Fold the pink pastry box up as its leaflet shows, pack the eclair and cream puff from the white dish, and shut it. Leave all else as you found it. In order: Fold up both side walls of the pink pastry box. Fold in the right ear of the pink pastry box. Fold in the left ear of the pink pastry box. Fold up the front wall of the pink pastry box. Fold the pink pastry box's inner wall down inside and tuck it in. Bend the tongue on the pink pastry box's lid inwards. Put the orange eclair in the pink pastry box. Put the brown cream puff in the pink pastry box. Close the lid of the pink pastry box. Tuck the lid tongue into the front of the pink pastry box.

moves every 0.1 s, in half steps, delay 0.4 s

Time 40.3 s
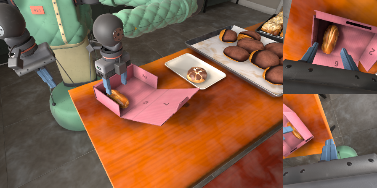C543 R431602364524597500412522458000e292550379 L483611376500600500565500576062e558569477

L596502541500466500507e520502570
L593500542500468498500
L595498543500468498507
L599500544500466500500
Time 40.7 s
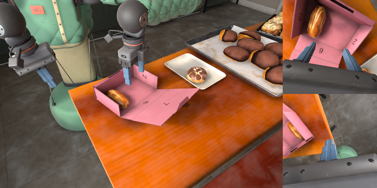C543 R431603364524597500412522458000e292550379 L503609384500600500546500589076e564570494

L596502541500468500507
L594502540500468498500
L592500540500468498507
L595498543500468500500
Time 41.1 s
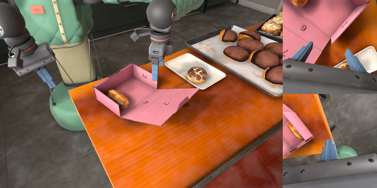C543 R431603364524597500412522458000e292550379 L524609393500600500523500597090e568570511

L595500543500468500504
L580500536500472500500
L565498530500476498500
L546498522500482498500
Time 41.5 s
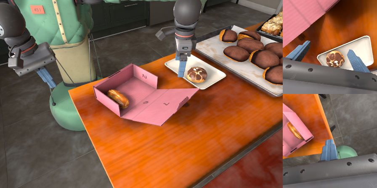C543 R431603364524597500412522458000e292550379 L545610402500600500498500600104e569571526

L532498515500490498500
L517496508500496500500
L502496502500498500500
hold
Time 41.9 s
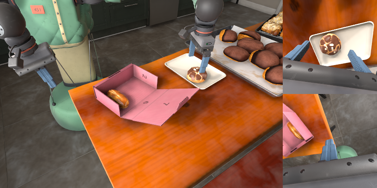C543 R431603364524597500412522458000e292550379 L560611409500600500480500598108e569571534

hold
L499520504
L499548506498500500500
L499570506
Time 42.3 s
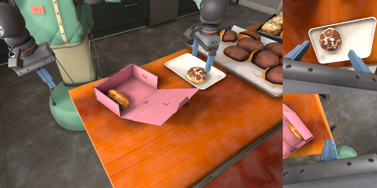C543 R431603364524597500412522458000e292550379 L563611409500600500478500597108e569571535

L497576503498500500495
L498560502
L498534502500500500500
L498512502
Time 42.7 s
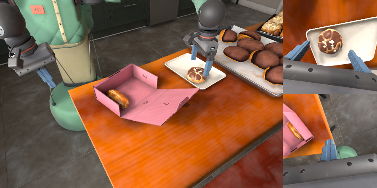C543 R431603364524597500412522458000e292550379 L563621410500600500478500598108e569572537

hold
hold
L500496502500500500466
hold
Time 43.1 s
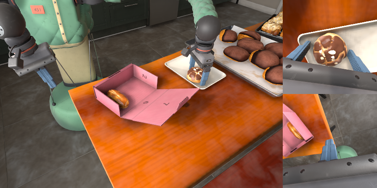C543 R431603364524597500412522458000e292550379 L562631410500600500478500598103e569573537

hold
hold
L498494502
hold
hold
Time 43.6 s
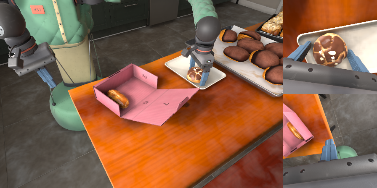C543 R431603364524597500412522458000e292550379 L563631410500600500478500598069e569573537

hold
Re511506498 L498472502e501492488
L498446502500502500500
L496412501498504500500
L488402499500504500500
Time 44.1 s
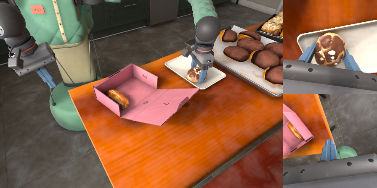C543 R431603364524597500412522458000e292550379 L563630410500600500478500598069e569573537

L457426491500506500500
L427452480500508498500
L407476476500508498500
L399492474500508500500
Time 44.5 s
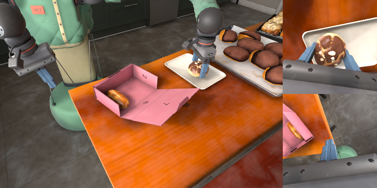C543 R431602364524597500412522458000e291550379 L562615410500600499480501598069e569571537

L401500475502508502500
L397498474500508502500
L397498474500508500500e494498433
L397498474500508500500e493496429
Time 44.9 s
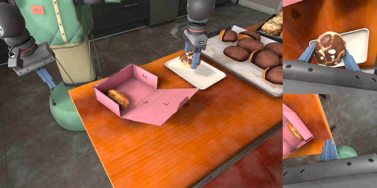C543 R431603364524597500412522459000e292550379 L544610405501600499486501599069e569570528

L399498474500508500500e491498428
L399500474500508500500
L399498474500508500500
L403498475500508502500
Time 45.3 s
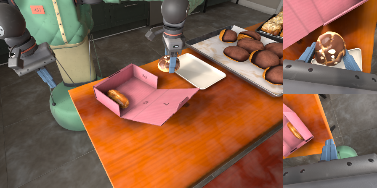C543 R431602364524597500412522458000e292550379 L525610400501600500491500600069e568570516

L426498482500506502500
L457496491500504500500
L480496498
hold
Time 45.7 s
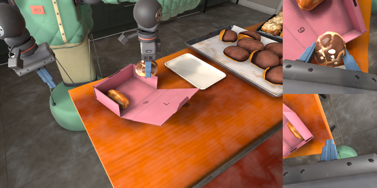C543 R431603364524597500412522458000e292550379 L501611393501600500498500600069e565570500

hold
hold
L500522502
L502548502e502512500
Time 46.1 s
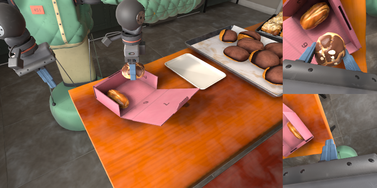C543 R431603364524597500412522458000e292550379 L495611392501600500500500600069e564570496

L502572502
L500580502
L498562502
L498534502500498500521
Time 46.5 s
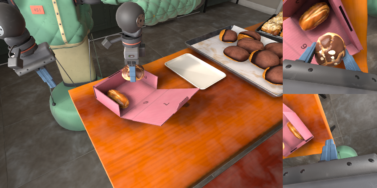C543 R431603364524597500412522459000e292550379 L495616392500600500500500600069e565571497

L498512502
hold
hold
hold
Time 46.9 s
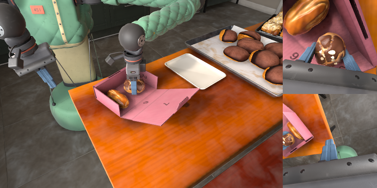C543 R431603364524597500412522458000e292550379 L495630392500600500499500600075e565575497

L498496502
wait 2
L498472502
L498444502
L498420502e498478489
L500404498500500500493e497472485
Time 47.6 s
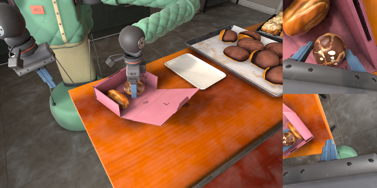C543 R431603364524597500412522458000e292550379 L495631392500600500499500600090e565576497

L512402482502492500500e491472474
R499498504 L527416467507484504483
R510500510498496502500 L541434450511476504500
R524500521494494501500 L552444438511470504490
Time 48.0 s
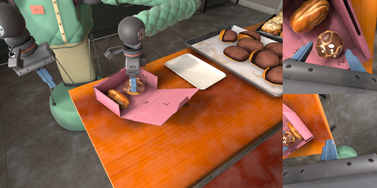C543 R431603364524597500412522458000e292549379 L495618392500600500499500600090e565571497

R538502535491490502500 L555450432511468504500
R545504540491488502500 L555450434511470504490
R550504545491488502500 L555450432513468505500e473482435
R550504545489488502500 L556456430513468505489e470480432
